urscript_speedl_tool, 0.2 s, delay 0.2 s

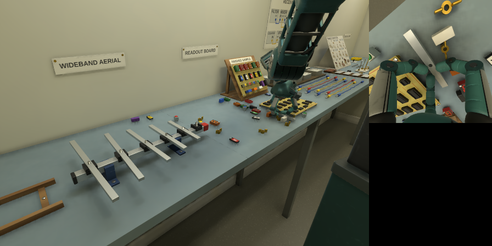R 417 364 836, 0 100 0, -94 0 35, 15, tips 0 -14 132, 17 10 136, -12 7 133. Base. Camera 368, 0 44 90, 100 0 0

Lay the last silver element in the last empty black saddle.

speedl(in_tool([-0.001, 0.000, -0.078, 0.00, 0.00, 0.00]), a=5)
rq_move(254)
set_thumb([0.000, 0.000, 0.000])
set_index([0.000, 0.000, 0.000])
set_middle([0.000, 0.000, 0.000])
set_base([0.000, 0.000, 0.00])
